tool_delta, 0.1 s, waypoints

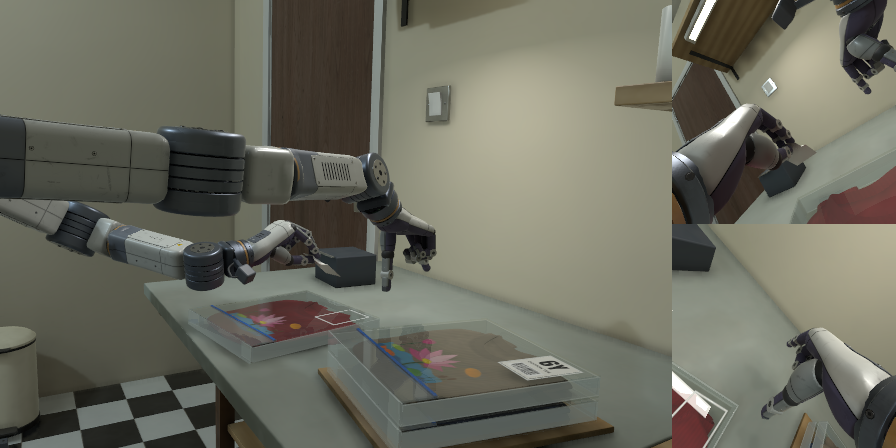R 134 216 954, 16 99 7, 70 -16 70, 72, tips 15 -13 123, 15 106 124, 6 43 74, -10 40 66, -22 39 60. L -44 208 1068, 71 47 53, -40 88 -25, 0, tips 15 -41 123, 23 -52 125, 6 -52 125, -10 -43 56, -22 -41 51. Base. Camera 1118, 0 13 99, 100 -3 0

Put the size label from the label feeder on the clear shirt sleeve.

R500500500500500500501t500500500i500500500m500500501r500500501l501500500 L552505487500501501500t503494498i499506498m500504497r500500500l501501501 B500500500
